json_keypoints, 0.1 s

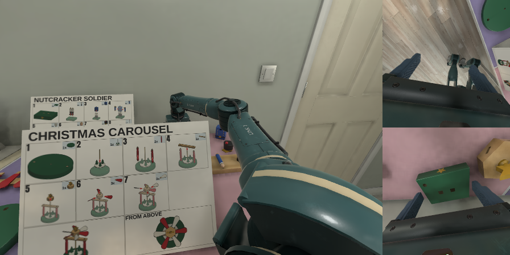R 580 -570 41, 23 -13 -97, 51 86 0, 110. L 429 307 278, 0 0 -100, 0 -100 0, 110. Base. Head -52 25. Camera 86 -72 403, 56 -71 -42, -78 -62 0
{"right": {"points": [552.8, -554.0, 156.5, 546.5, -625.9, 40.7, 613.2, -514.3, 40.8]}, "left": {"points": [429.0, 307.0, 398.1, 429.1, 242.0, 278.1, 429.1, 372.0, 278.1]}, "base": [0.0, 0.0, 0.000], "head": [-0.902, 0.434]}

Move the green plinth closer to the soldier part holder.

{"right": {"points": [553.4, -554.8, 155.5, 547.1, -626.7, 39.7, 613.8, -515.1, 39.7]}}
